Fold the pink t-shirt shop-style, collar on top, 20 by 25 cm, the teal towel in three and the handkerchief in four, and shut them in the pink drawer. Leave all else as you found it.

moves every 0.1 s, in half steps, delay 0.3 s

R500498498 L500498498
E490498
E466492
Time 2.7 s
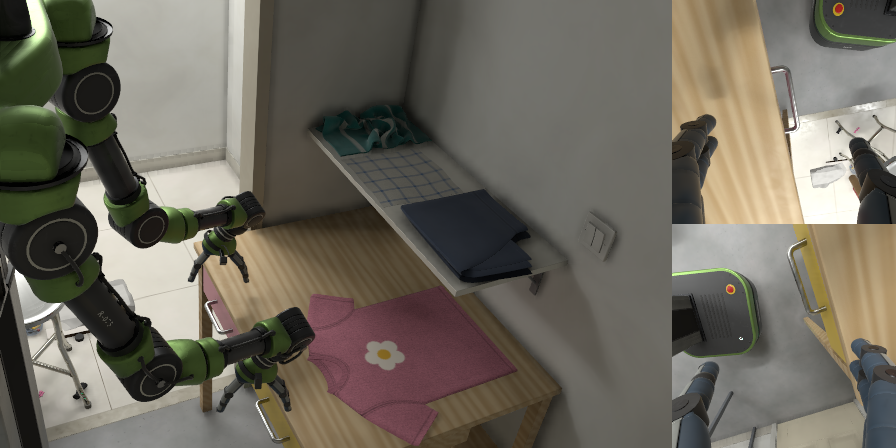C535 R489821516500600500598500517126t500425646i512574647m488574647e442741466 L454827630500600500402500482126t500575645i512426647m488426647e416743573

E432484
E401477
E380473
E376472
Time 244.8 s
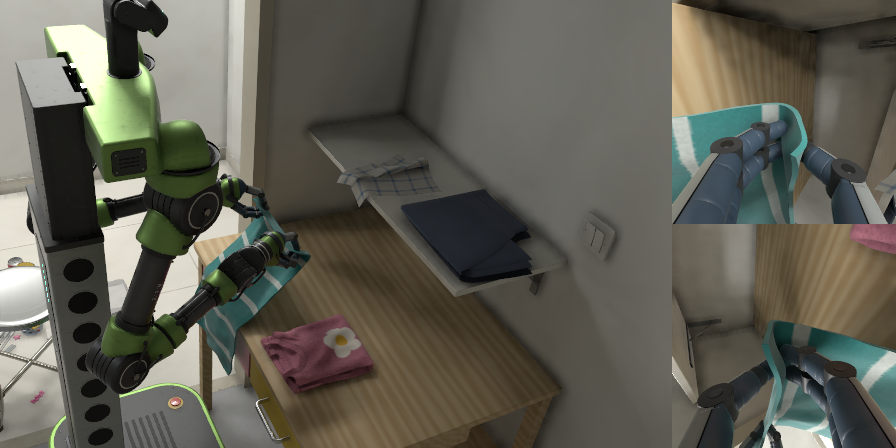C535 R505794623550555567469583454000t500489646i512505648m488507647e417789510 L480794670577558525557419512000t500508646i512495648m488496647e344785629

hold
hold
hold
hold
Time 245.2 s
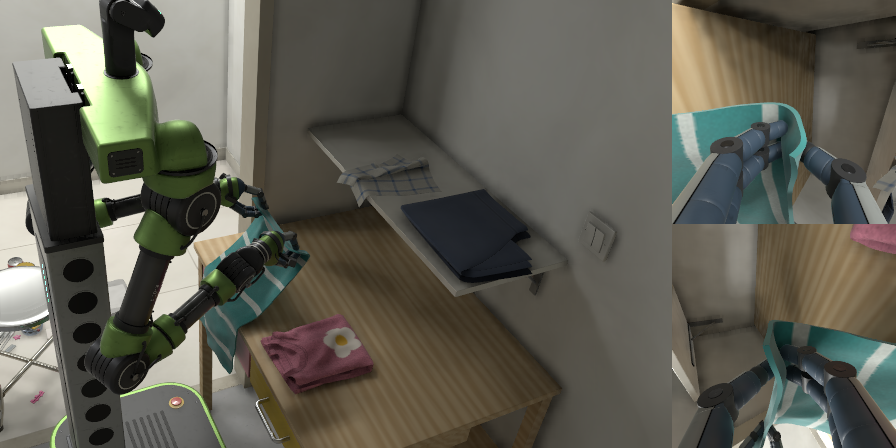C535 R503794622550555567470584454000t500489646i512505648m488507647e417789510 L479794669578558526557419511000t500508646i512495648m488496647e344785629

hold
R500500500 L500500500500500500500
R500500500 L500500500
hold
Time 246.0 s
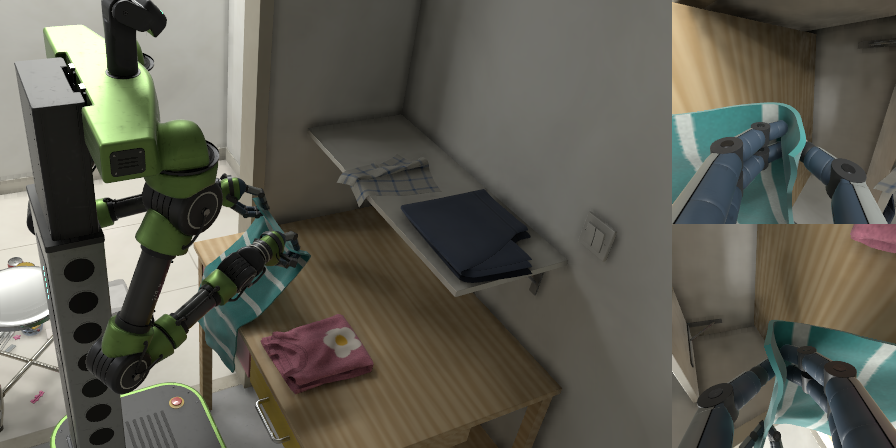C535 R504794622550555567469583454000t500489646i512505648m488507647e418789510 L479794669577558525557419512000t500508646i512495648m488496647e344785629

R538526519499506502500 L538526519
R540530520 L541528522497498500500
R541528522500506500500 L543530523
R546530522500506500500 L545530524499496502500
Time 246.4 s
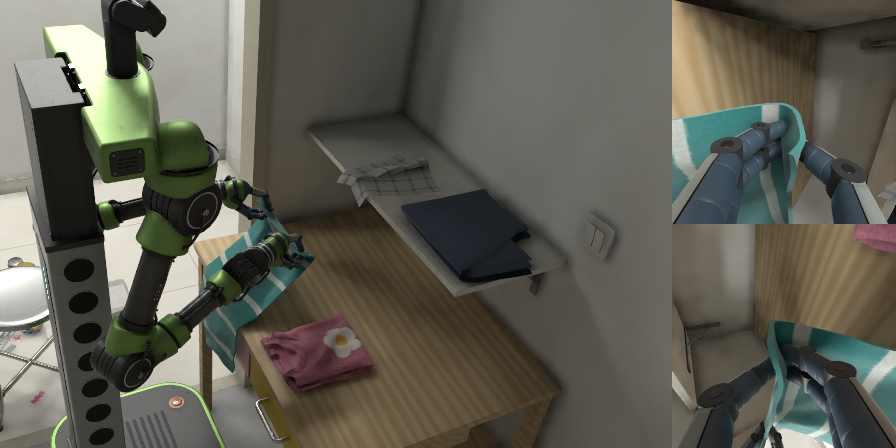C535 R508797624550555566468583455000t500489646i512505648m488507647e419792514 L483797671577558526557419512000t500508646i512495648m488496647e348788629

R547530524499506502500 L546530525
R549530525499506502500 L548528526499496502500
R551528526499506502500 L549528528
R553526526499506502500 L551526526497498500500
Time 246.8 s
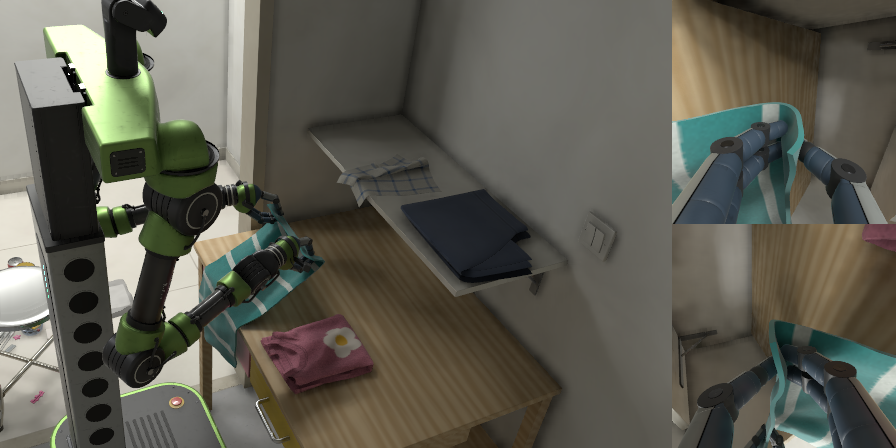C535 R515802628552556564466583455000t500489646i512505648m488507647e423795520 L491802675577559526557419514000t500508646i512495648m488496647e356792631

R553526526499506502500 L552526527497498500500
R553524526 L554522528
R553520526499504502500 L554520528499498502500
R555516527500506500500 L554518528
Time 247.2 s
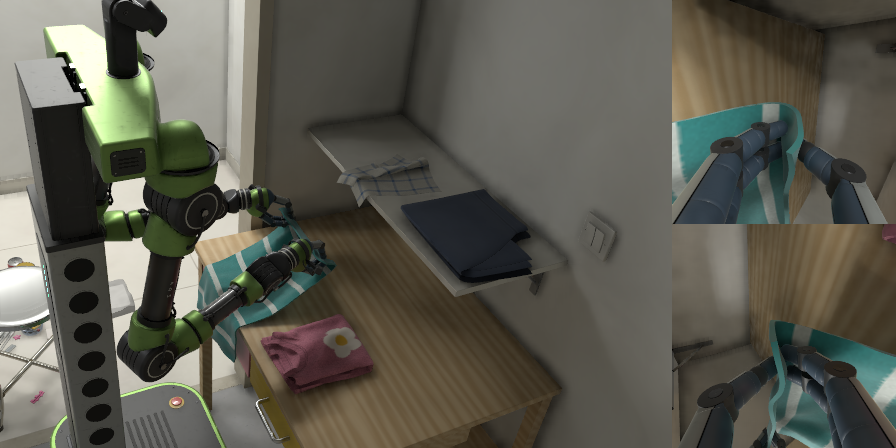C535 R524808633554557562464582456000t500489646i512505648m488507647e429798528 L500808679576560526557420516000t500508646i512495648m488496647e366796634

R555514527500506500500 L554516528
R555514527500506500500 L553514530500498500500
R555512527 L553512530500496500500
R553512526499504502500 L553512530
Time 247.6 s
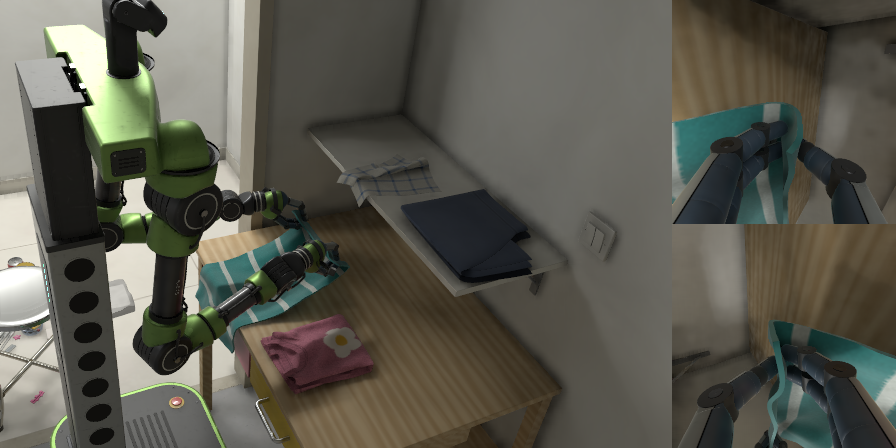C535 R533812638555558560461582457000t500489646i512505648m488507647e436800535 L509812684575560526558420518000t500508646i512495648m488496647e376799637

R552512524499504502500 L552512527499498502500i500522488
R552510524499504502500 L552510527499498502500
R552510524499504502500 L549510528
R550508523499504502500 L549508528499498502500
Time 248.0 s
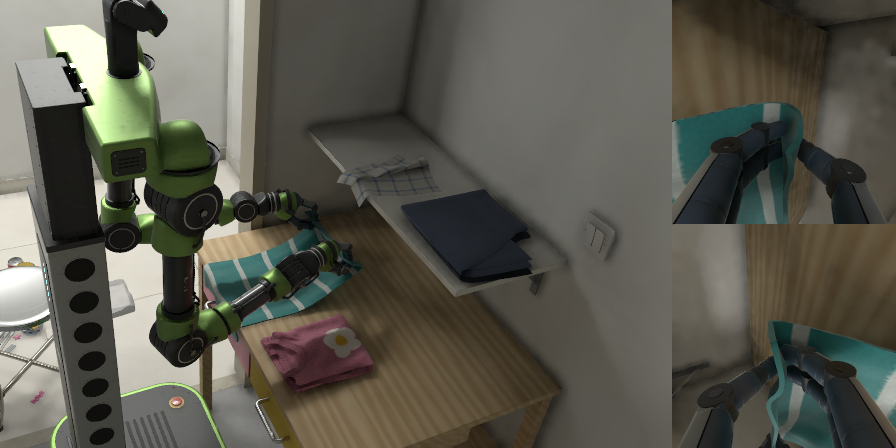C535 R543815643556558559460581458000t500489646i512505648m488507647e443801543 L519815689575561527558421519000t500508646i512495648m488496647e386801641

R549506522499504502500 L548506526
R547504521499504502500 L546504525
R544504521 L543504526500498500500
R543504520499504502500 L542502524
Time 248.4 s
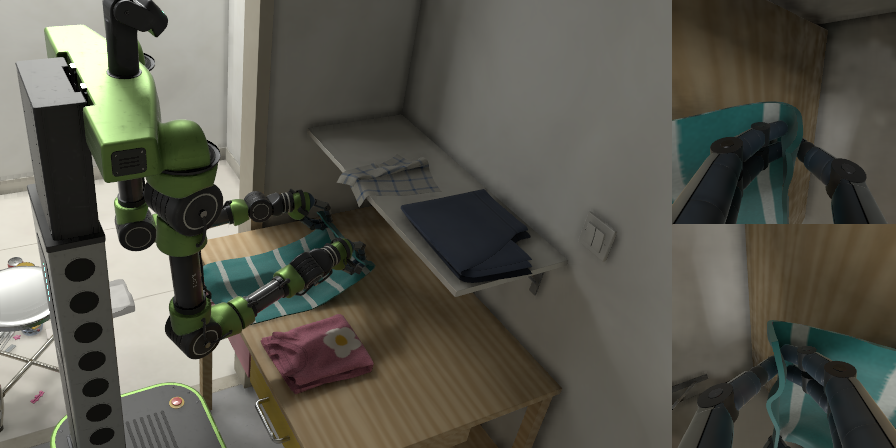C535 R552817648557559557458580458000t500489646i512505648m488507647e450801550 L528818694574562527558421520000t500508646i512495648m488496647e396801644

R541502519 L540500523499498502500
R539500518 L537500521
R536500515499502502500 L534498521499498502500
R532498514500502503500 L531498519
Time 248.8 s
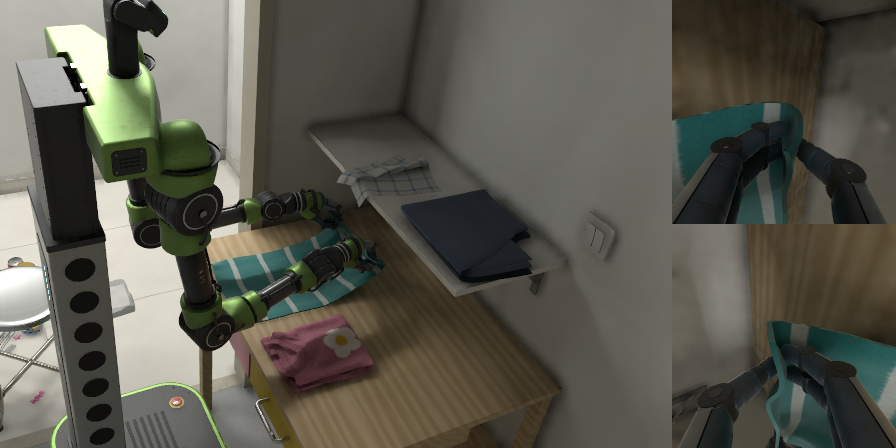C535 R561819652557560556456580459000t500489646i512505648m488507647e457800556 L537819698573562527559422521000t500508646i512495648m488496647e405801648

R526496512 L523496515
L516496509
hold
L500496503
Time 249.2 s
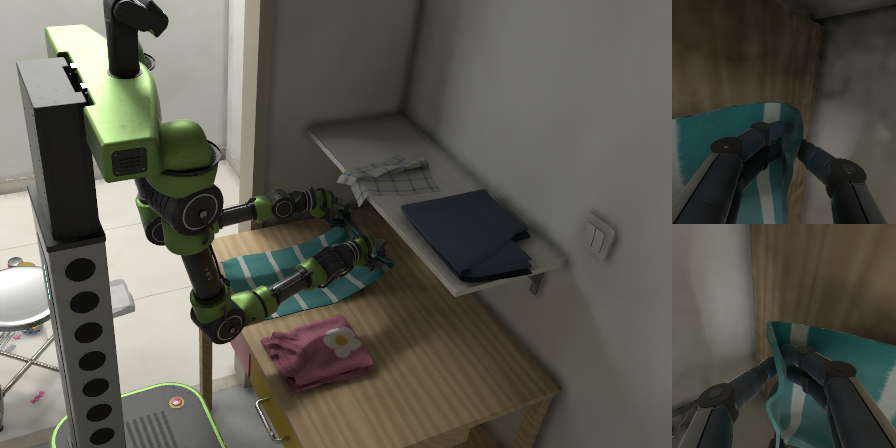C535 R567819656557561555455579459000t500489646i512505648m488507647e463799561 L543820702573563527559422522000t500508646i512495648m488496647e412800651

hold
R501498498
hold
hold
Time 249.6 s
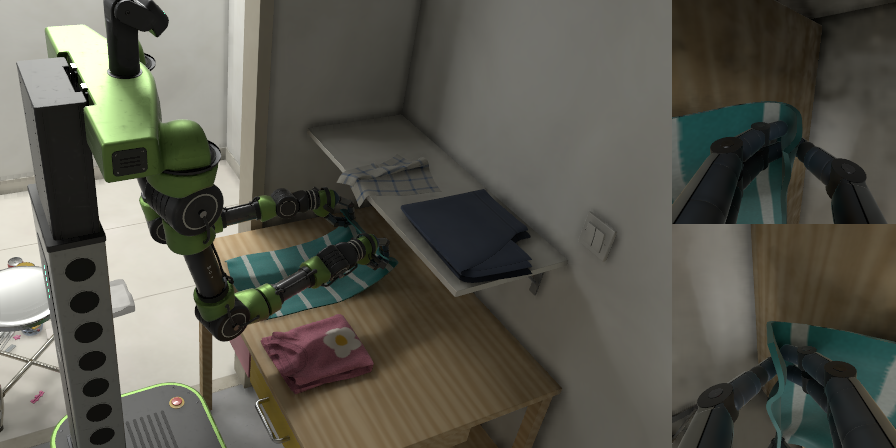C535 R569819657557561555454579459000t500489646i512505648m488507647e464798562 L545820703572563527559422522000t500508646i512495648m488496647e414799651

hold
R492490494 L492488497
R484482491 L486480495
R480478487500498500500 L479476491
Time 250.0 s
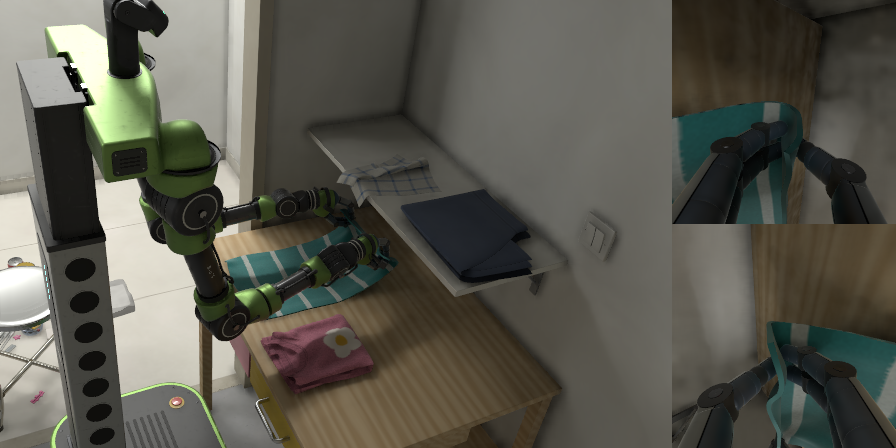C535 R569819657557562555454579459000t500489646i512505648m488507647e464798562 L545820703573563527559423522000t500508646i512495648m488496647e414799651

R477476487500496500500 L477474490500502500500
R475476486 L473476489
R472478484500496500500 L471476488
R469480484499496502500 L468478486500502503500
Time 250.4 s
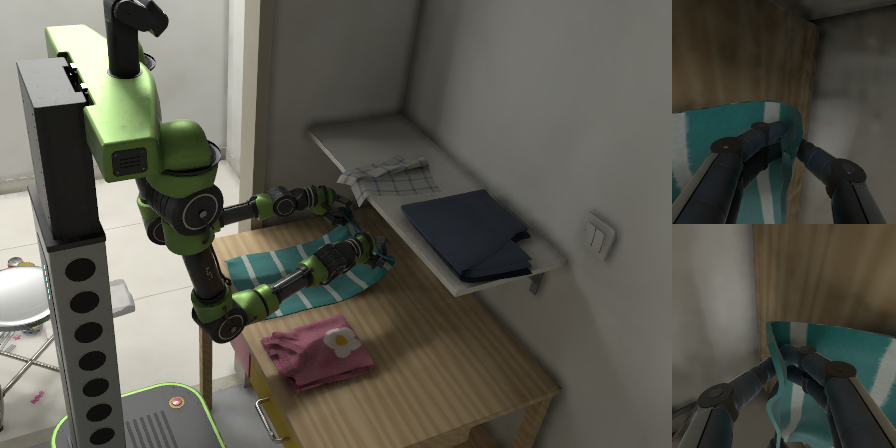C535 R567817655556562555454579459000t500489646i512505648m488507647e463799561 L543817702573563527559422522000t500508646i512495648m488496647e412800651

R466484482499496502500 L467482485
R465490481498496503500 L465486483499502504500
R461494478498496506500 L461494482498502506500
R457498477497496508500 L457496480498504509500
